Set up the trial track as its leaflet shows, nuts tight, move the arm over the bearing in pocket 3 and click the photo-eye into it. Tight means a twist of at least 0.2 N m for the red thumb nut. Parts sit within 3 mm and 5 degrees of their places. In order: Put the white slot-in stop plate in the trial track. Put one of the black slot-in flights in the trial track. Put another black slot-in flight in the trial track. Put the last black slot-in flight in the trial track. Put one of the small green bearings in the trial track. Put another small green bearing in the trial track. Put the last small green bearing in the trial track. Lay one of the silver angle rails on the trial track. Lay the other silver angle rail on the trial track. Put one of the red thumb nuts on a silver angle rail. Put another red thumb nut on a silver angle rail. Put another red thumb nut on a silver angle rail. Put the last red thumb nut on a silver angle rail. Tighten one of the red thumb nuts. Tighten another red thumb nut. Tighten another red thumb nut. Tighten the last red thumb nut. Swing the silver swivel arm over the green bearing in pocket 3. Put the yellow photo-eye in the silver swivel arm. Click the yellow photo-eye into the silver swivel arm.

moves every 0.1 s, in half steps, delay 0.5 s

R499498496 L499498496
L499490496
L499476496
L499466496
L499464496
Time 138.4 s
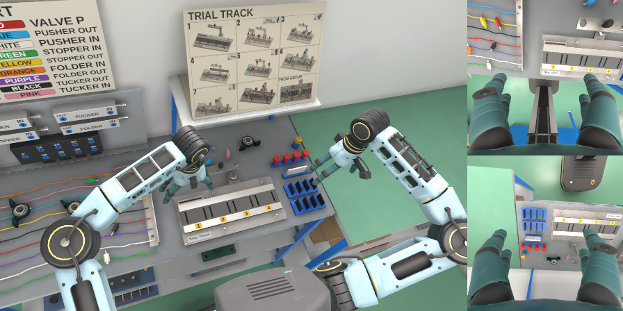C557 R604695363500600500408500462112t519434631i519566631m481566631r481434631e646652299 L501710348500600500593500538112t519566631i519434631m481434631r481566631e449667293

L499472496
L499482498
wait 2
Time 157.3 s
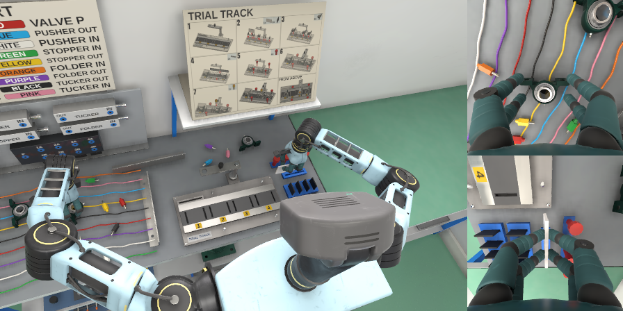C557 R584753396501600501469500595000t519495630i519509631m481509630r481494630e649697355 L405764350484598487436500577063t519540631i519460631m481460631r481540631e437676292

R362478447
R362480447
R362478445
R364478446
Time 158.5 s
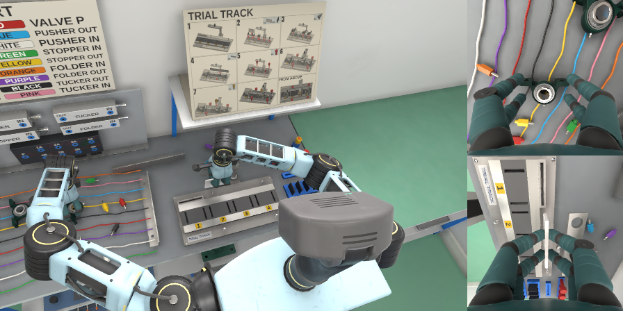C557 R520744372501600500469500595000t519495630i519509631m481509630r481494630e592700361 L405764350484598487436500577063t519540631i519460631m481460631r481540631e437676291

R499532498
hold
hold
hold
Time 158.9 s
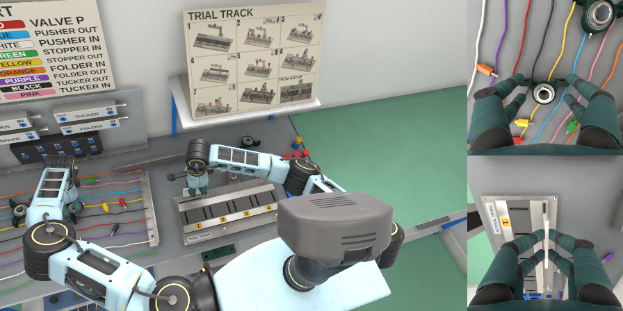C557 R505754366501600500469500595000t519495630i519509631m481509630r481494630e581701355 L405764349484598487436500577063t519540631i519460631m481460631r481540631e437676291

hold
hold
Ri500462470r500534473
R506498498
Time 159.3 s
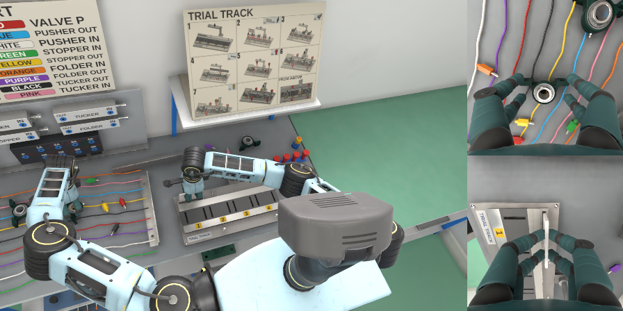C557 R504758366500600500469500595000t519495630i519509631m481509630r481494630e580702355 L405764350484598487436500577063t519540631i519460631m481460631r481540631e437676292

hold
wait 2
R502498499
hold
hold
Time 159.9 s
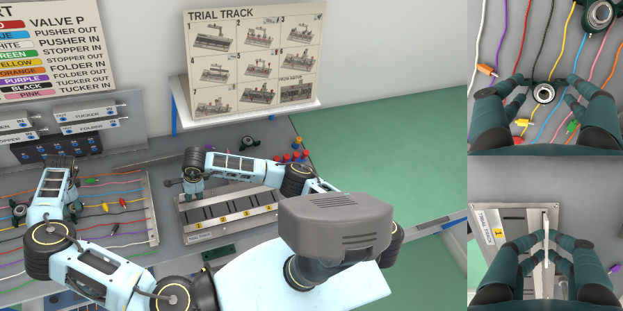C557 R504759366500600500469500595000t519495630i519509631m481509630r481494630e581702355 L405764349484598487436500577063t519540631i519460631m481460631r481540631e437676292

R503504495507500502500
R503508489512498504500
R503512489512498504500
R501510491
R503512495
R501514497
R504516499
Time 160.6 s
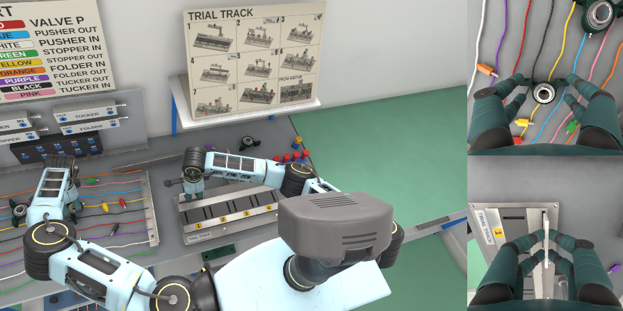C557 R504759366499600503469497595000t519495630i519509631m481509630r481494630e581703355 L405764350484598487436500577063t519540631i519460631m481460631r481540631e437676292

R504514499
R502514499
hold
hold
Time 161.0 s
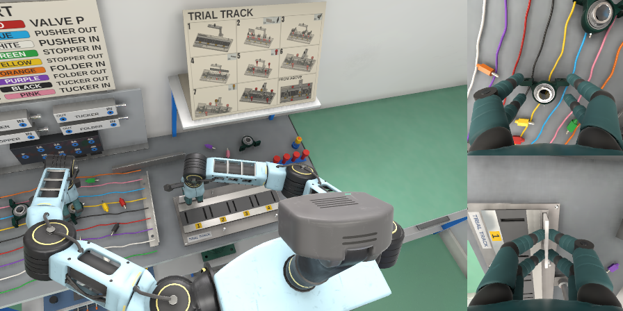C557 R504761365498600506468493595000t519495630i519509631m481509630r481494630e582704355 L405764349484598487436500577063t519540631i519460631m481460631r481540631e437676292

hold
Rt500520488i500469479m500470480r500527482
Rt500507497i500488495m500489495r500510495
Rt500499500i500501500m500501500r500499500
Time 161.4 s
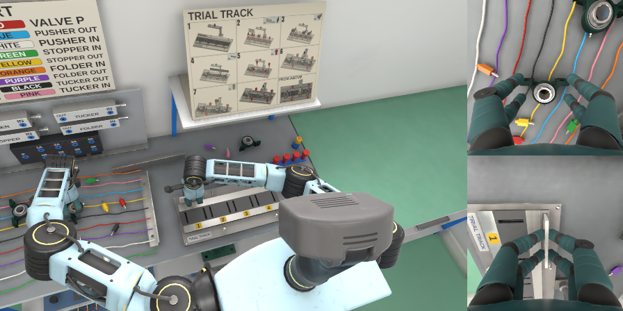C557 R504763365498600506468494595000t519495630i519509630m481509630r481494630e582704354 L405764350484598487436500577063t519540631i519460631m481460631r481540631e437676292

Rt500497500i500503500m500503500r500497500
Rt500496500i500505500m500505500r500496500
R503500497t500493500i500505500m500505500r500493500
hold
Rt500496501i500501500m500501500r500496501
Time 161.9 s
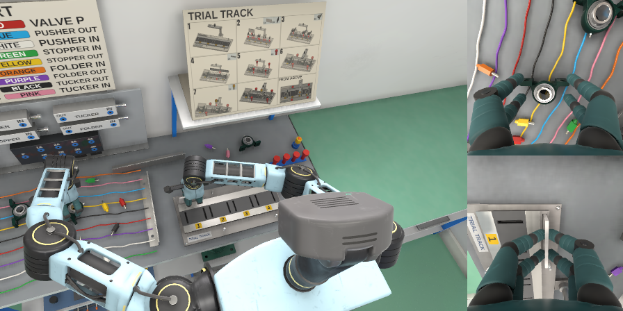C557 R504763365498600506468493594001t519493630i519510631m481510631r481493630e582704354 L405764349484598487436500577063t519540631i519460631m481460631r481540631e437676292

hold
hold
R504478499t500502499i500496499m500497499r500503499
R504456499t500501500i500498500m500499500r500501500
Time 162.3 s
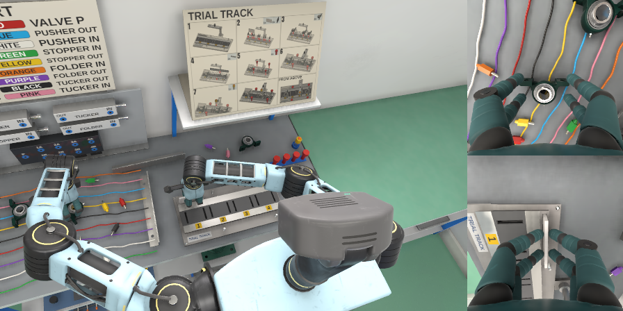C557 R504763365498600506468493595011t519488630i519515631m481515631r481488630e582704354 L405764350484598487436500577063t519540631i519460631m481460631r481540631e437676292

R509426501500502500500i500499500e504482513
R520412502500508500500e512482517
R554428510498524501500
R592458516496542501500
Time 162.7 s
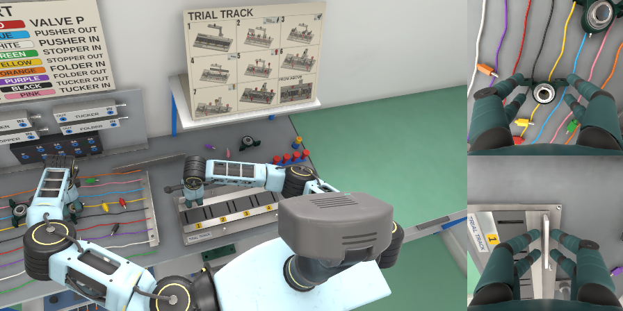C557 R504763365498600506468493594013t519486631i519515631m481515631r481486631e582704354 L405764349484598487436500577063t519540631i519460631m481460631r481540631e437676292

R623490522496556501500
R637508524496564501500
R643516524496566501500e625536503
R643520524496568501500e626534492
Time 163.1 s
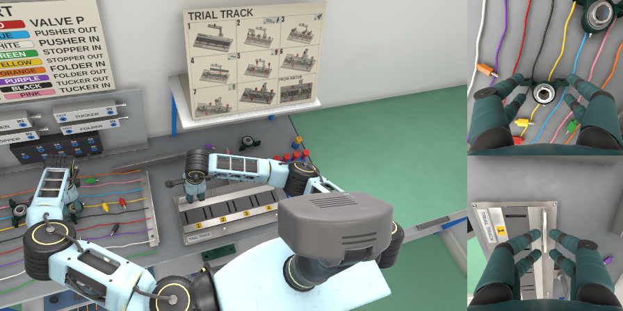C557 R507751366498600506472493596011t519486631i519514631m481514631r481486631e585702357 L405764349484598487436500577063t519540631i519460631m481460631r481540631e437676292

R643522524496568499500e625528484
R643522524496568499500e625518477
R643522524496566499500e623508472
R643522524496566499500e621500466
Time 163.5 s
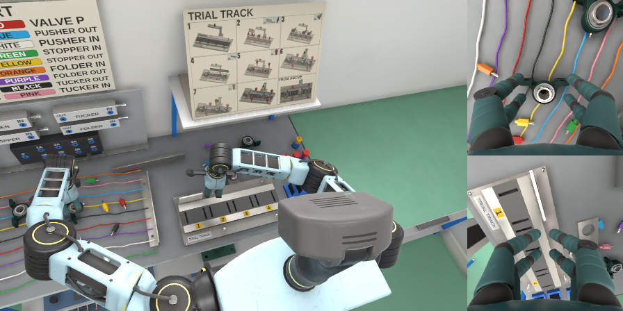C557 R526750370497600505504495600011t519486631i519514631m481514631r481486631e604706361 L405764350484598487436500577063t519540631i519460631m481460631r481540631e437676292

R643522524496566499500e618492461
R643522524496568499500e614486456
R644520526496568499500
R641520525497566499500
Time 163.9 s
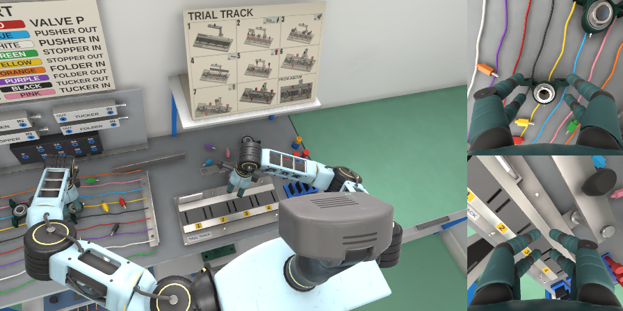C557 R551754375498600504544498590011t519486631i519514631m481514631r481486631e624710358 L405764349484598487436500577063t519540631i519460631m481460631r481540631e437676292

R639520525497564497500
R634520523497562497500
R616516520497554499500
R594512515497544499500
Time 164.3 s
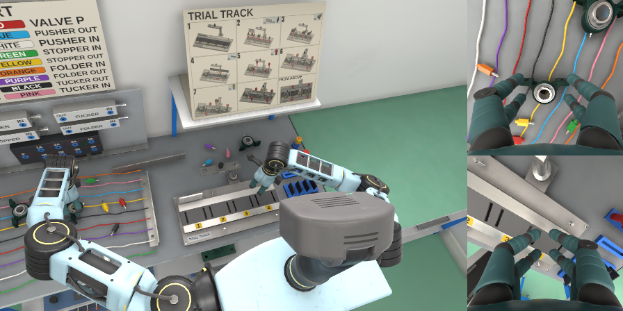C557 R574758379498600501574500568011t519486631i519514631m481514631r481486631e644708351 L405764349484598487436500577063t519540631i519460631m481460631r481540631e437676292

R560508510499528498500
R533504504
hold
R504500499500502500500
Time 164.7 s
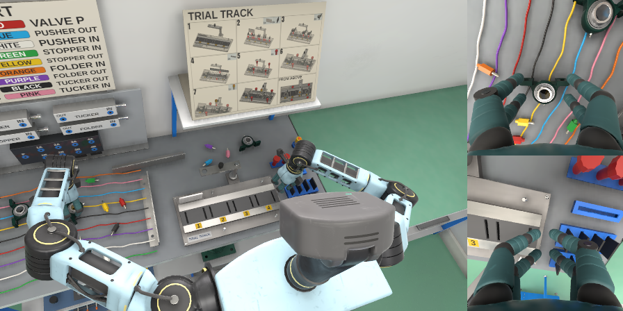C557 R594761383499600500592501540011t519486631i519514631m481514631r481486631e659701343 L405764349484598487436500577063t519540631i519460631m481460631r481540631e437676292

hold
hold
R502510499
R501522497
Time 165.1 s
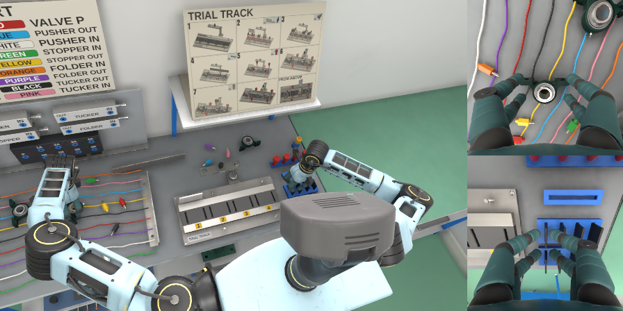C557 R600762384500600500595500531011t519486631i519514631m481514631r481486631e663698341 L405764349484598487436500577063t519540631i519460631m481460631r481540631e437676292

R501532497
R499534498
R502524499
hold
hold
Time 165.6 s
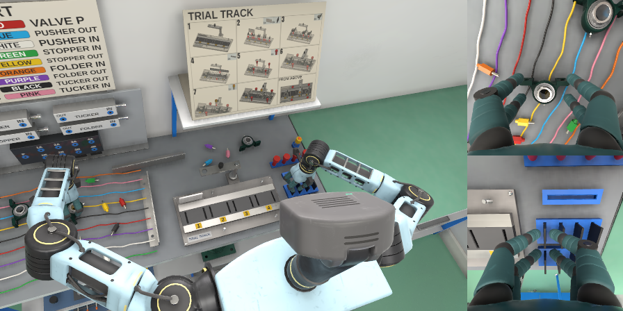C557 R600764384499600500595501531011t519486631i519514631m481514631r481486631e663699341 L405764350484598487436500577063t519540631i519460631m481460631r481540631e437676292

R501502497
hold
hold
hold
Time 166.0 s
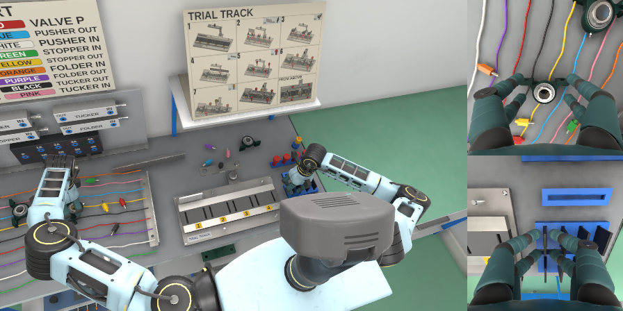C557 R600768384500600500595501531011t519486631i519514631m481514631r481486631e662700340 L405764350484598487436500577063t519540631i519460631m481460631r481540631e437676292

hold
R497498499
hold
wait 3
Rt500505500i500496500m500496500r500505500
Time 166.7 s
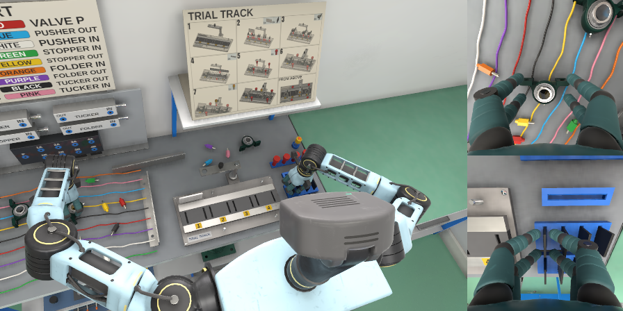C557 R599768384499600500595501531011t519486631i519514631m481514631r481486631e662700340 L405764349484598487436500577063t519540631i519460631m481460631r481540631e437676292

hold
Rt500505500i500496500m500495500r500505500
Rt500505500i500496500m500495500r500505500
Rt500505500i500496500m500495500r500505500
Rt500501499i500499499m500499499r500502499
Rt500511494i500483491m500483491r500516491
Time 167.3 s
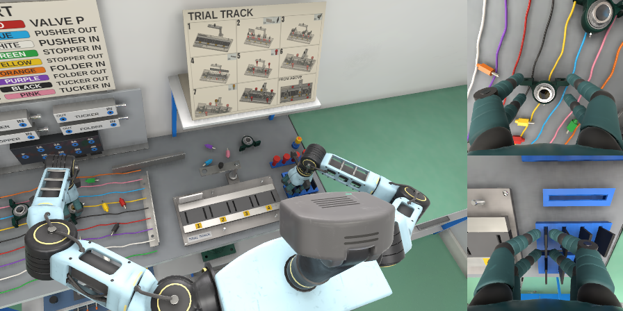C557 R599768384499600500595501531007t519489631i519512631m481513631r481488631e662700341 L405764350484598487436500577063t519540631i519460631m481460631r481540631e437676292

Rt500521487i500469479m500469479r500530479
Rt500526482i500462470m500462470r500537470
R501500497t500525483m500463471r500536471
R501492497
